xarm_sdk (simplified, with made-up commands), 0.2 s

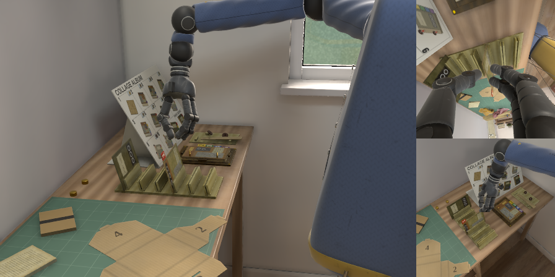R 765 -280 148, -16 40 -90, -99 -6 15, 16, tips 0 -20 177, 15 19 178, -15 19 178. Base. Camera -86 861 654, 51 -79 -35, -85 -53 -2
arm.set_servo_cartesian([764.8, -280.0, 147.7, 170.4, 23.8, -90.3])
arm.set_gripper_position(88)
arm.move_thumb(0.0, -19.7, 176.7)
arm.move_index(15.2, 18.7, 178.3)
arm.move_middle(-15.2, 18.6, 178.1)
base.move(0.0, 0.0, 0.0)

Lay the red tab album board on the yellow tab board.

arm.set_servo_cartesian([761.4, -243.6, 157.8, 175.5, 22.2, -77.8])
arm.set_gripper_position(92)
arm.move_thumb(0.0, -19.6, 176.7)
arm.move_index(15.2, 18.6, 178.4)
arm.move_middle(-15.2, 18.9, 178.2)
